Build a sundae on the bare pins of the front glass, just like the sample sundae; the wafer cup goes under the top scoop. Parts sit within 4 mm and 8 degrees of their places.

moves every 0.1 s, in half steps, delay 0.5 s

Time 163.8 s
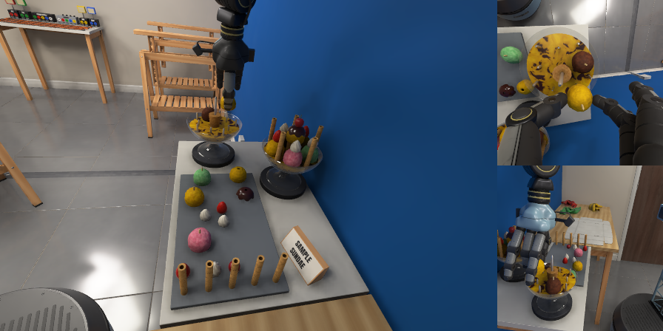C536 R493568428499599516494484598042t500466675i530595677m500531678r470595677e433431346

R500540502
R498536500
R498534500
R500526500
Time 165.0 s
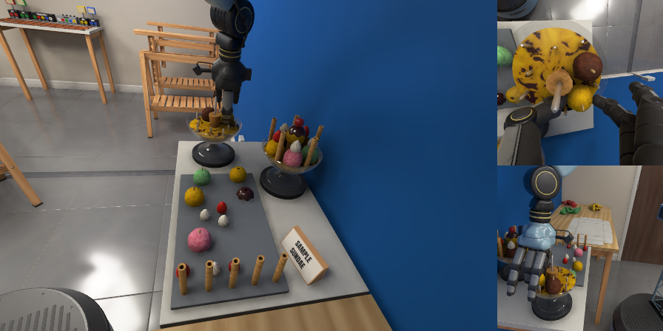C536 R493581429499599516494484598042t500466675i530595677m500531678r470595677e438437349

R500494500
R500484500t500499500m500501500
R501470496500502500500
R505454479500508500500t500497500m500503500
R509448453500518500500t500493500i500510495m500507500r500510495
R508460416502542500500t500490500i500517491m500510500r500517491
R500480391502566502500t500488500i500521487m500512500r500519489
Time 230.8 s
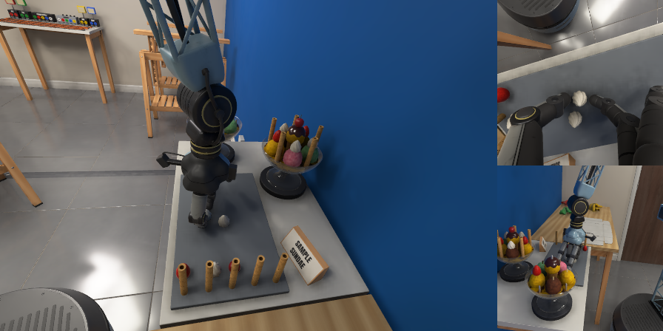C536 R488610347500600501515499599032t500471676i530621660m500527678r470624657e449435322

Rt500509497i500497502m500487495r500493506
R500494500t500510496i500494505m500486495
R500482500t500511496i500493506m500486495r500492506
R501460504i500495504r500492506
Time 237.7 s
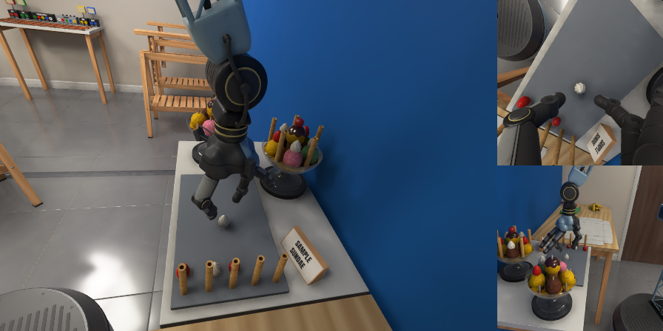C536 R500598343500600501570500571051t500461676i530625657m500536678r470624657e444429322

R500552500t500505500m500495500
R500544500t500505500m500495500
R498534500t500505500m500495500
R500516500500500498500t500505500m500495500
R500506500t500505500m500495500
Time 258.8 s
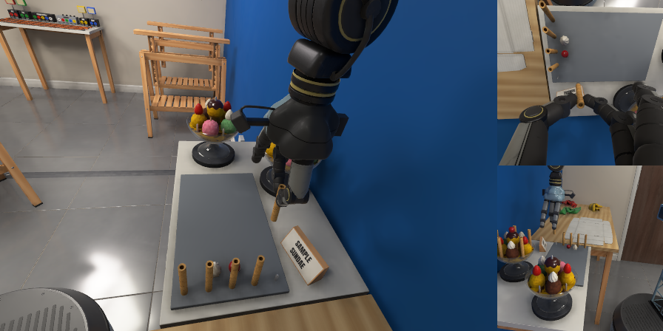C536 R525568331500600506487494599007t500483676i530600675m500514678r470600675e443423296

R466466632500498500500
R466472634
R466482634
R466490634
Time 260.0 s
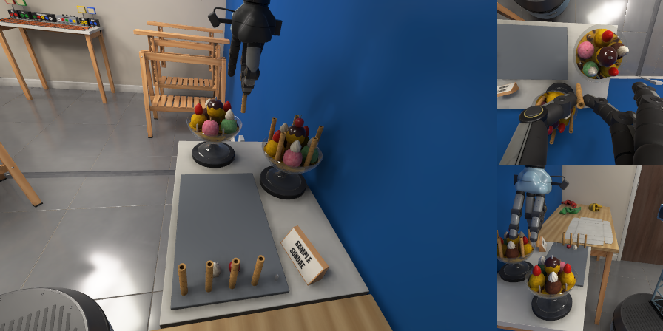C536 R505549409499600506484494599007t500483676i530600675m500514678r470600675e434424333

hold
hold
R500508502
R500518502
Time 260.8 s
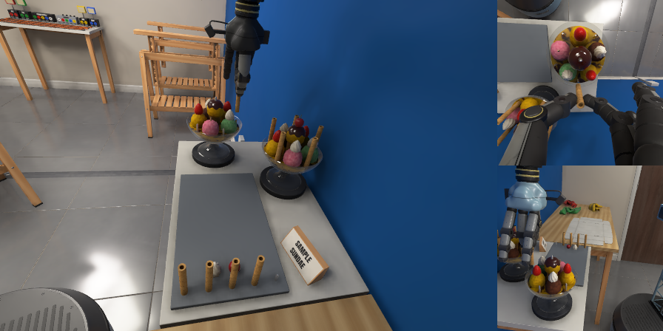C536 R501556423499600506484494598007t500483676i530600675m500514678r470600675e435430342

R500528500
R500530498
R500528500
R500518500
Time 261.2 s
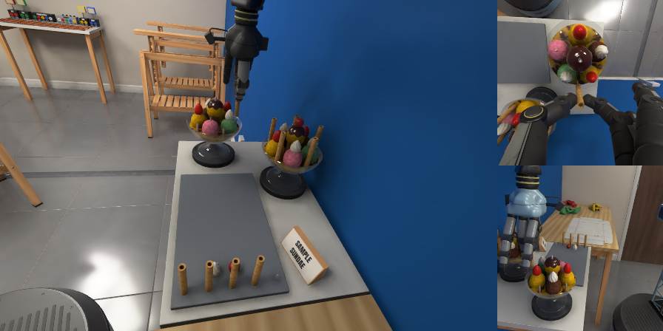C536 R501560423499600506484494598007t500483676i530600675m500514678r470600675e437433344

R498508500
hold
hold
R500500500
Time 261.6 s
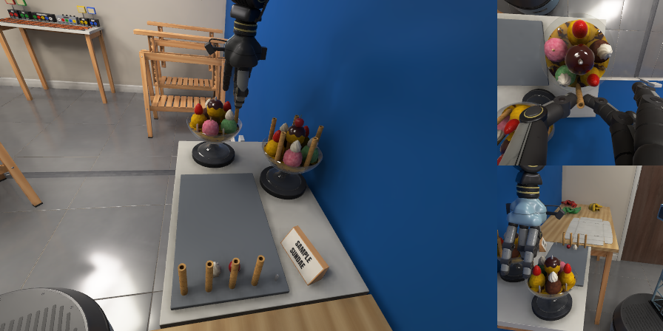C536 R501567423499600506484494598007t500483676i530600675m500514678r470600675e438435345

hold
Rt500505498m500492497
R500498500t500499500m500499500
Rm500501500
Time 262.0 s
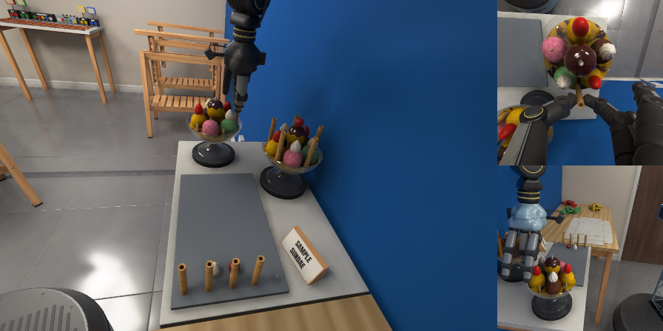C536 R501569423499600506484494598007t500483676i530600675m500514678r470600675e439436345

R500496500t500499500
Rt500499500m500501500
R500494498
R500488498t500495500i500502499m500505500r500502499
R500476500t500491500i500513492m500509500r500513492
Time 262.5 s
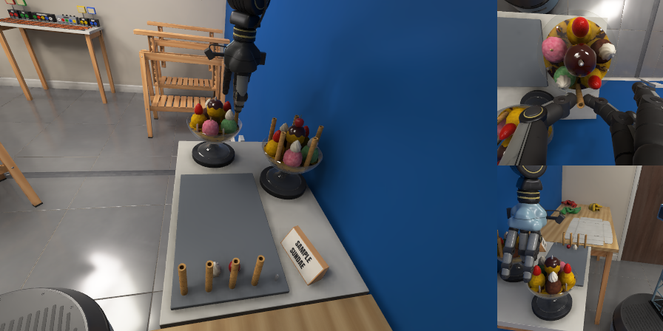C536 R501569423499600506484494598009t500482676i530600675m500515678r470600675e439436345

R497464492t500489500i500519488m500511500r500514491
R495456477t500489500i500518487m500511500r500513491
R494460445i500512491r500512491
R489472407i500508493r500512491
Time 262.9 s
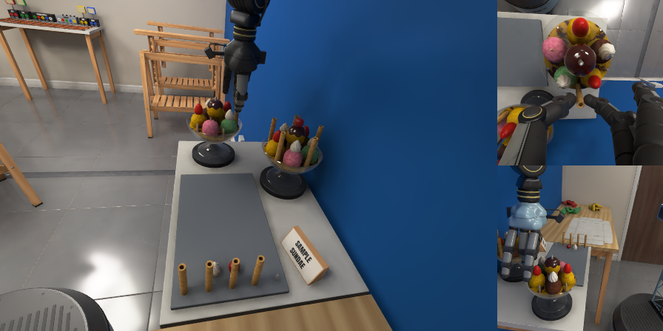C536 R501568423499600506484494598012t500481676i530600675m500516679r470600675e439436345

R486488379i500505495
R484500364i500503497r500505495
R482510360
R482514360i500502499r500503497
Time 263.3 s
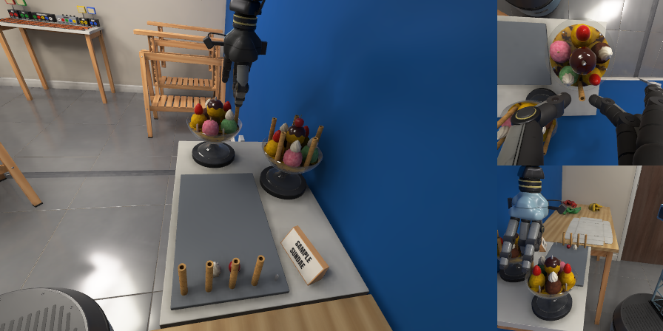C536 R501562422499600506484494598031t500471676i530615665m500526679r470612667e437432343

R482516360498502502500
R482520360
R482524360
R482524360500502500500r500505496
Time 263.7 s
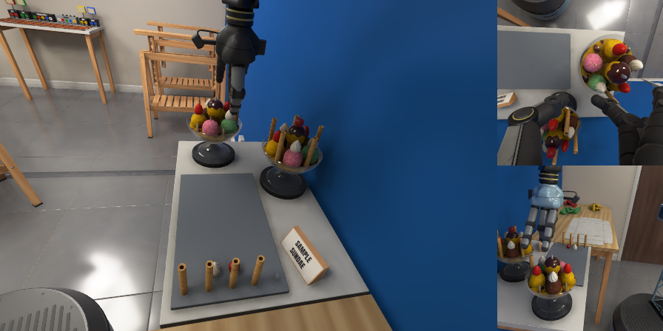C536 R498559396499600507484493598040t500467676i530623658m500530679r470622660e432421329

R482524362
R482528362r500503497
R484532362498502502500
R484534362
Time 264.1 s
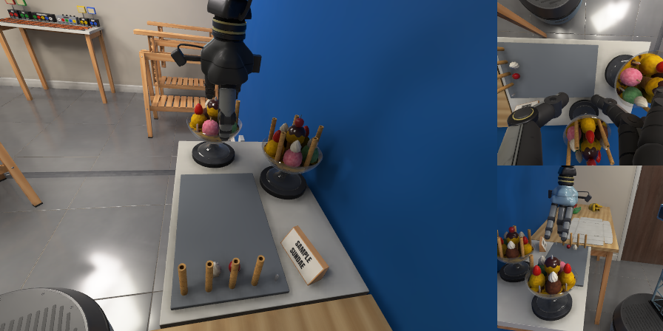C536 R494562372499600507485493599040t500467676i530625657m500530679r470621660e429414315

R483536366
R482540372500502500500
R484542387
R487542407
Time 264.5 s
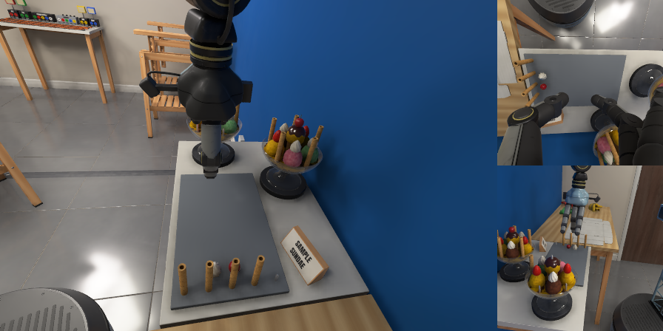C536 R490568341500600507485493599040t500467676i530625657m500530679r470625657e426410301

R493536438498500500500
R495530467
R498520486
hold
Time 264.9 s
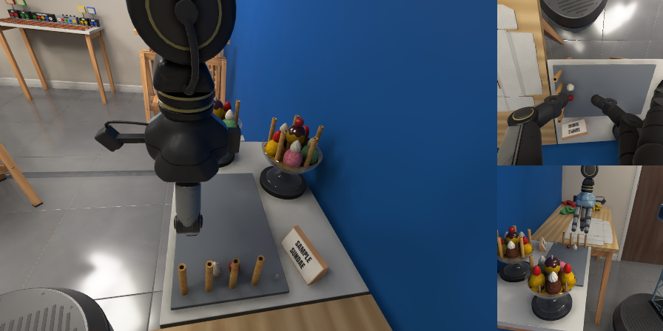C536 R487576314499600507487493599040t500467676i530625657m500530679r470625657e427410288

hold
hold
hold
R500514500t500504500m500495500
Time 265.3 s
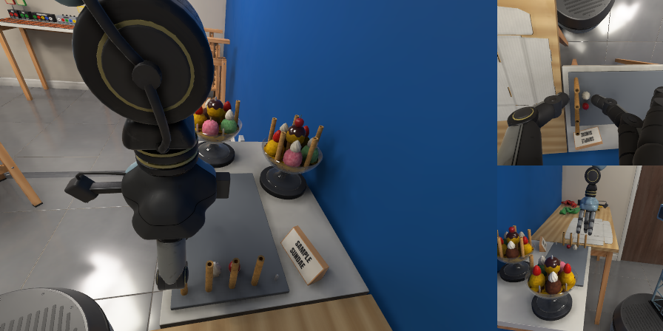C536 R486583303499600507487493599040t500467676i530625657m500530679r470625657e430413281

R500530500t500505500m500494500
R500546500t500505500
R500550500t500505500m500494500
R498544500t500505500m500494500
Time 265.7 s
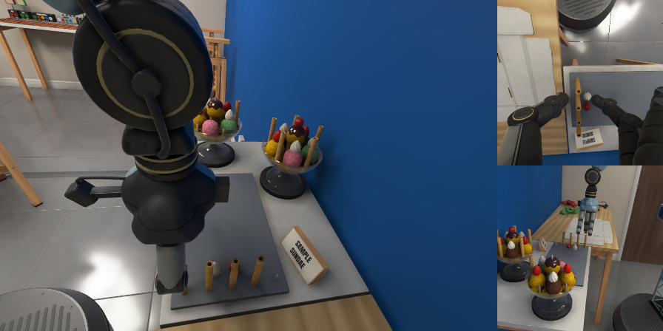C536 R486583302499600507487493599040t500467676i530625657m500530679r470625657e431414281

R500534500t500505500m500494500
R500518500t500505500m500494500
R500506500t500505500m500494500
Rt500505500m500494500
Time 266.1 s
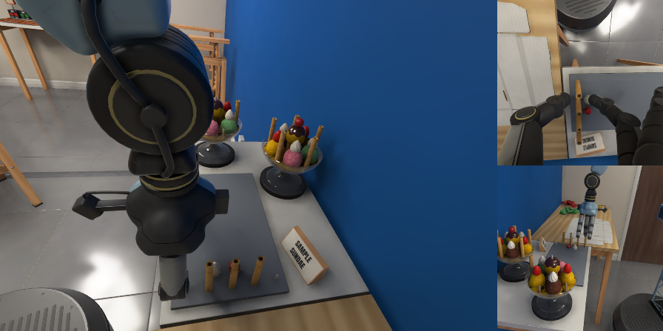C536 R486590302499600507487493599030t500471676i530625657m500525679r470625657e435417281

Rt500505500m500494500
Rt500505500m500494499
R500500500t500501500m500498499
Rt500504498i500499501m500493496r500498502
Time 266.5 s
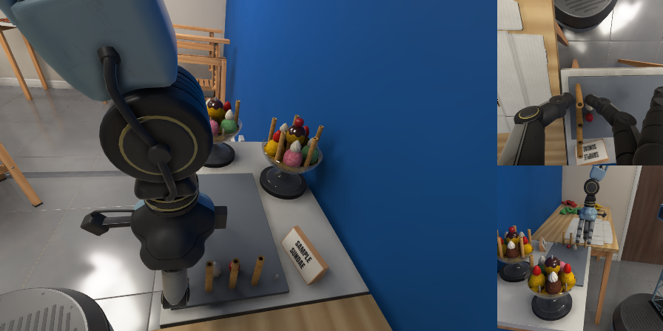C536 R486596302499600507487493599018t500477676i530625657m500518679r470625657e440421282

Rt500507497i500495504m500487494r500493506
Rt500510496i500492507m500484493
R500494500i500492507r500492506
R500482500i500492506m500486494r500492506
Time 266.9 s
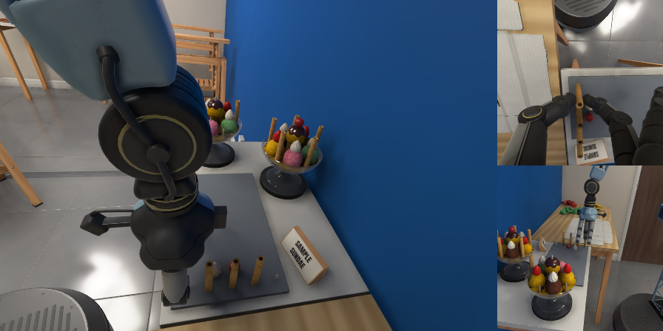C536 R486596302499600506487493599010t500481676i530625657m500514679r470625657e440421282

R500468500i500492506r500492506
R498458502i500492505r500492505
R496450514i500492505r500492505
R496436530500502500500i500492505r500492505
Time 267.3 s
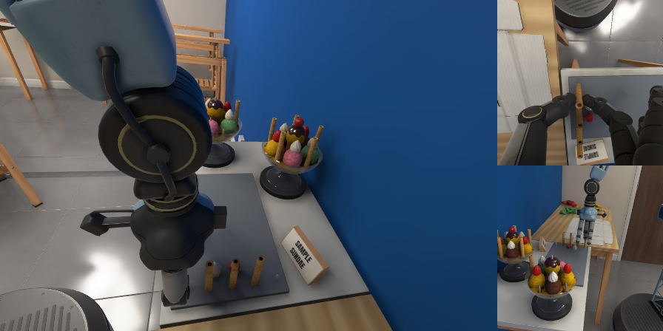C536 R486596302499600506487494599007t500481676i530620661m500512678r470619662e440421282

R494424556500504502500i500492505r500492505
R490412583500508502500i500493504r500492505
R487412603500512500500r500493504
R483414613500516500500
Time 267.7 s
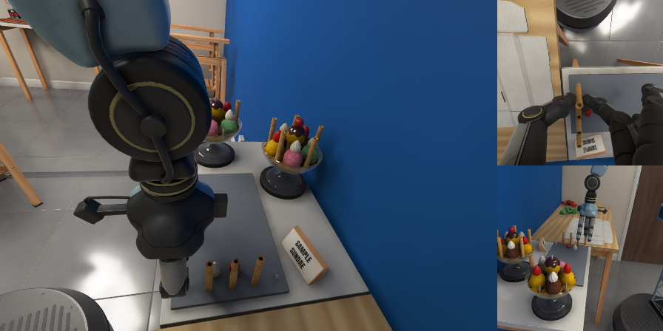C536 R485589303500600506487494599007t500481676i530610669m500512678r470610668e436418281

R482422619500520500500
R484428621502522500500i500498501
R484434625502524500500
R483438627502526500500
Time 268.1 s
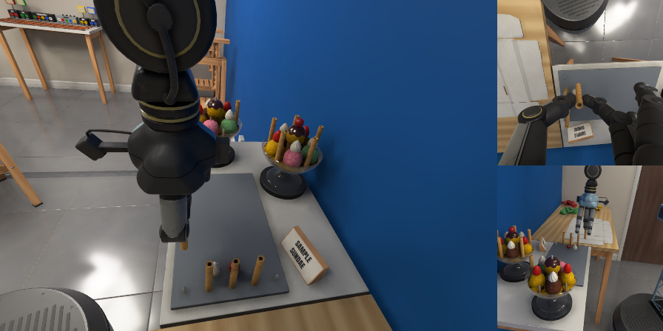C536 R484573315500600506491494599007t500481676i530601674m500512678r470601674e426409286

R483446629502528502500
R483450631502528502500
R483458631502528500500
R482462635500526500500
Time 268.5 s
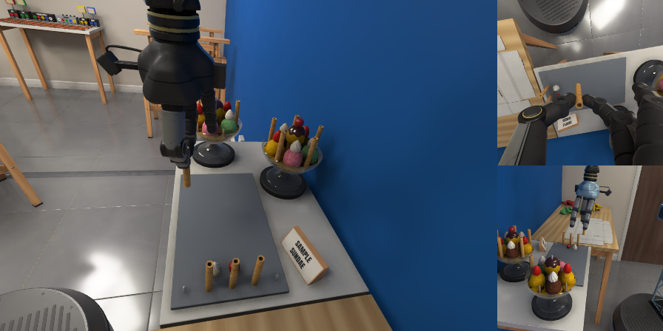C536 R481558339501600506505494600007t500481676i530599675m500512678r470598676e413402298

R482470637500526500500
R482478639502526500500
R482490639502524500500
R481500641502520500500
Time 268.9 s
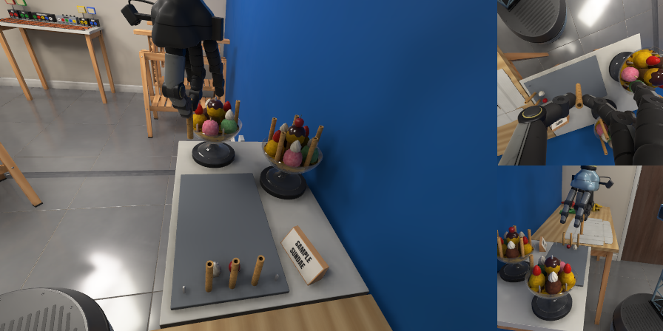C536 R477547365501600506524494597007t500481676i530598675m500512678r470597676e407400309

R482514637502516498500
R481530629502514498500
R485546605502510498500
R491558575502506500500
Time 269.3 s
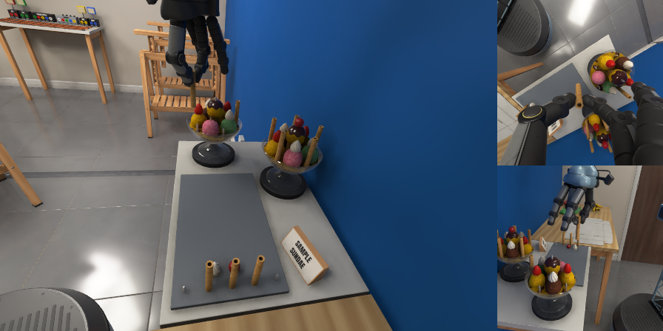C536 R473541392502600505542494591007t500481676i530598675m500512678r470597676e406402321

R496556544
R497542518
R499526506
hold
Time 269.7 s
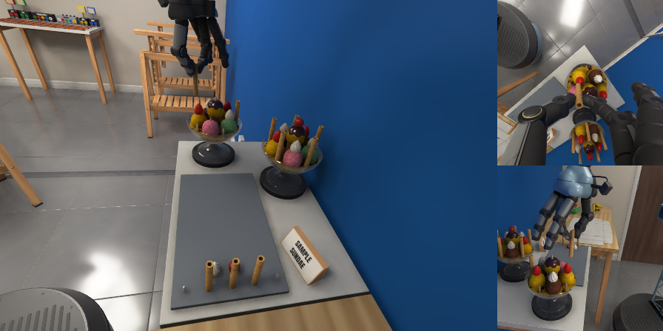C536 R470545419503600505552494585007t500481676i530598675m500512678r470597676e410409337

R500502498
hold
Ri500499500m500487495r500499500
R500502500
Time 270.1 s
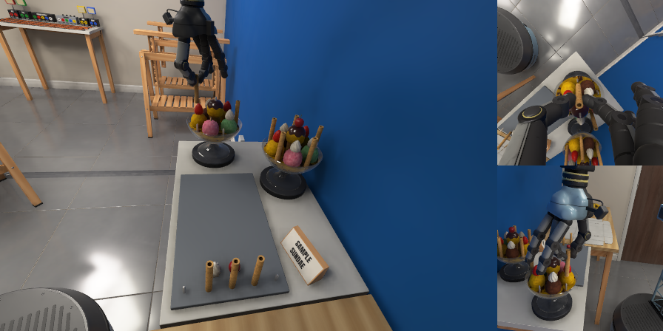C536 R469554428503600505554494584007t500481676i530598675m500512678r470597676e414417347

R500508500498500500500
R502518498496500499500i500497501r500498500
R502528500496500499500
R502534498496500499500
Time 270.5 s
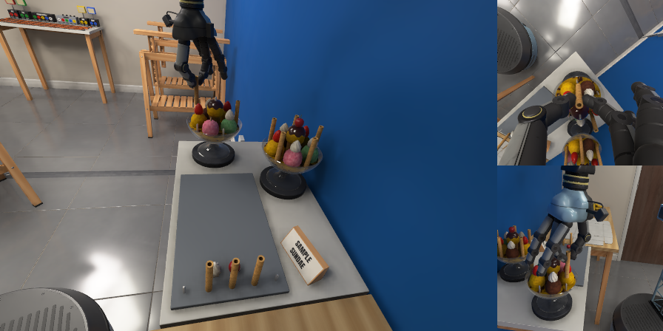C536 R468556428503600506554494584007t500481676i530598675m500512678r470597676e414417347

R500530498
R500526500
R500528500
R500532500
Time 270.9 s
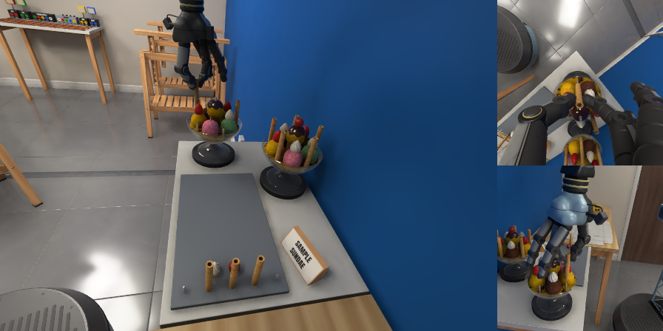C536 R469558427503600504553495584007t500482676i530596676m500513678r470595676e414418348

R500528500
R500520500
hold
hold
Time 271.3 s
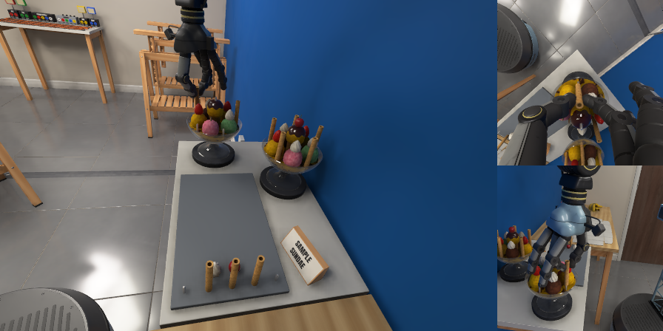C536 R469564427503600503554496584007t500482676i530595676m500513678r470594676e416421351

hold
Rt500507497m500490496
Rt500502499m500496499
R500498500t500499500m500501500
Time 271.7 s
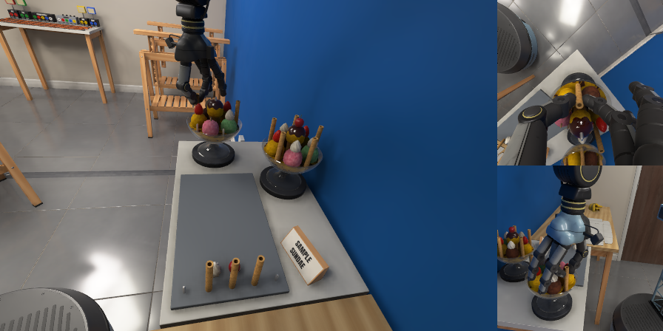C536 R469569427504600503554496584007t500482675i530595676m500513678r470594676e418423353

R500496500
R500496500t500499500m500501500
R500492500t500499500
R500482500t500497500i500502499m500503500r500502499
R499468496t500492500i500511494m500509499r500511495
R499458482t500490500i500519489m500512500r500516491
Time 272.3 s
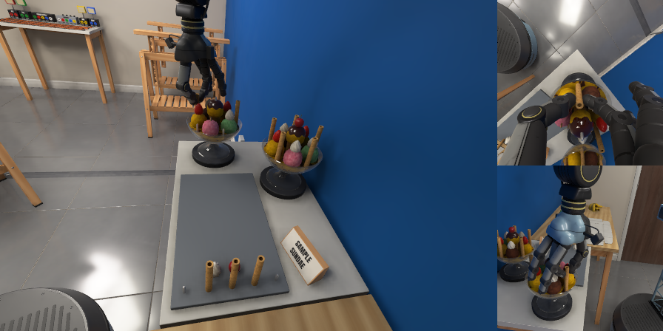C536 R469569427504600503554496584010t500481676i530595676m500514678r470594676e418423353

R500458460t500488500i500520488m500513500r500521488
R504468420i500518488r500519487
R507482384t500496500i500513491m500505500r500514490
R510494362500498500500i500508493r500508493
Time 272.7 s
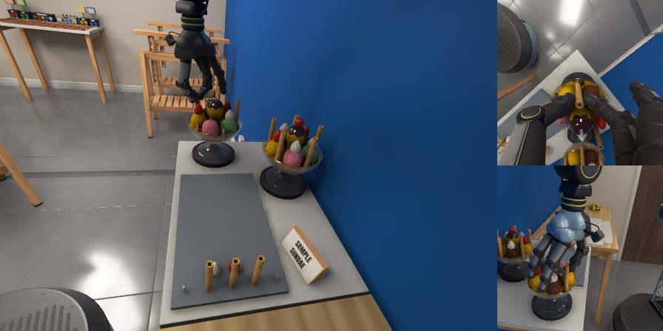C536 R469567427504600503554496584013t500479676i530595676m500516678r470595676e417422353

R513504356500496502500i500505496r500505496
R517512355500494502500
R521516356500494502500
R525518356500494500500
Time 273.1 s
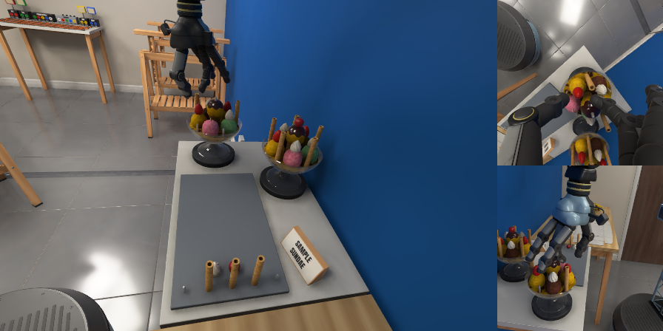C536 R469560420504600503553496584036t500468676i530616664m500528678r470616664e414416346

R527520356500494500500
R531522359500494500500
R533524359500494502500
R537528360500494500500
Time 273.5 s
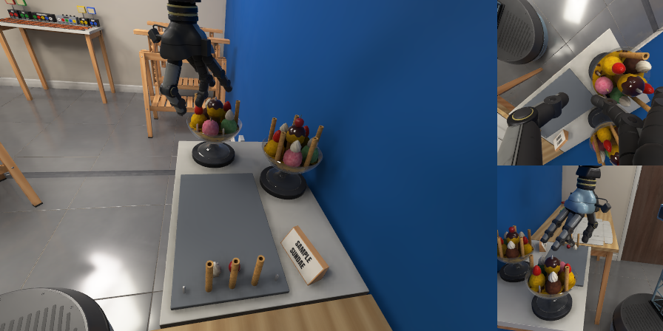C536 R472560388504600504551495586040t500467676i530625657m500530678r470625657e413408330

R539530360500494500500
R541532362
R544534365498496500500
R547538372498496500500
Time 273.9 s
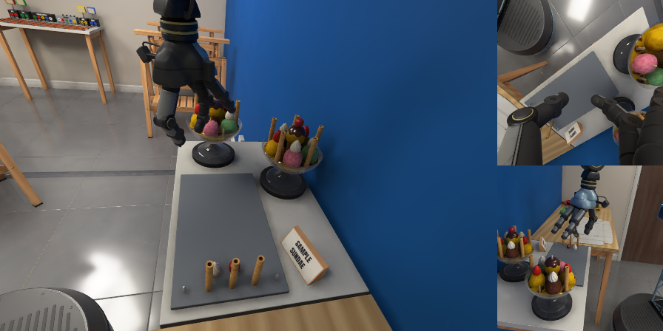C536 R478565359504600505547494588040t500467676i530625657m500530678r470625657e415405315

R546540379
R541540399500498500500
R534538422
R521534453
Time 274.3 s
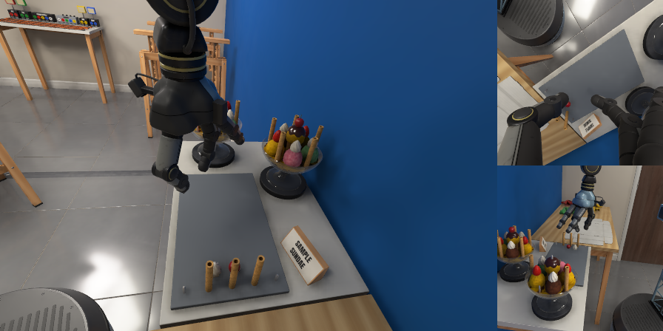C536 R485571332503600506544493590040t500467676i530625657m500530678r470625657e421407301

R512526475
R505514493
hold
hold
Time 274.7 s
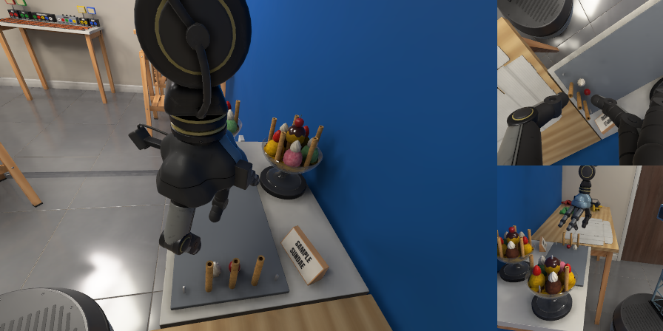C536 R494579309502600506541493591040t500467676i530625657m500530678r470625657e430412288

R498500502
hold
hold
R500514500t500502500m500498500
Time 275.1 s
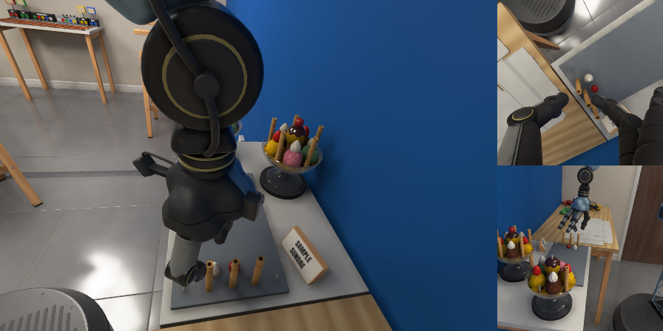C536 R497583304503600506541493591040t500467676i530625657m500530678r470625657e435416284

R500530500t500505500m500495500
R502546500
R502550500t500505500m500495500
R500544502t500505500m500495500
